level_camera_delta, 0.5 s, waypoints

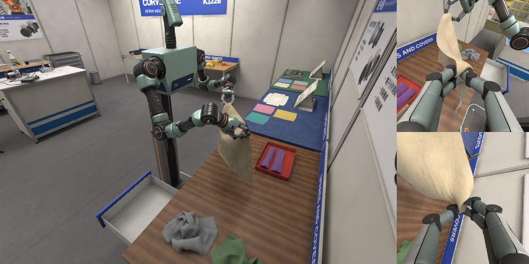R 220 483 708, 76 61 20, 64 -77 -6, 0, tips 0 -6 146, 12 4 146, -12 4 147. L 179 485 1057, -17 43 -89, -98 -12 13, 0, tips 0 2 145, 12 -4 148, -12 -2 146. Base. Camera 1716, -1 55 84, 100 2 0

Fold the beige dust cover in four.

R500501500500500500500t500527483i500480489m500479488 L500500499499500500500t500474483i500524487m500520488 B500500500
